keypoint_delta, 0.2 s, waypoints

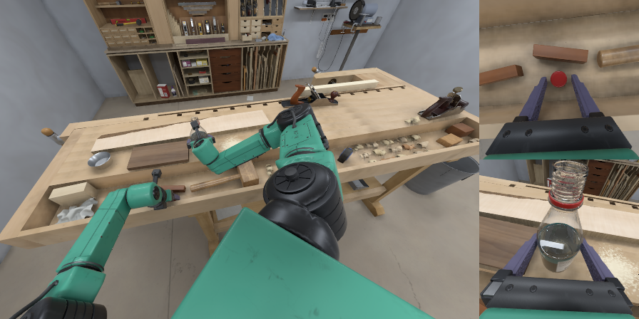R -182 490 546, -31 49 81, 94 0 35, 80. L -292 622 312, -9 91 40, 98 0 22, 50. Camera 1484, 0 76 65, 100 0 0

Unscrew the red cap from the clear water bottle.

R500499500500499499500500499 L500499500499500500499501499
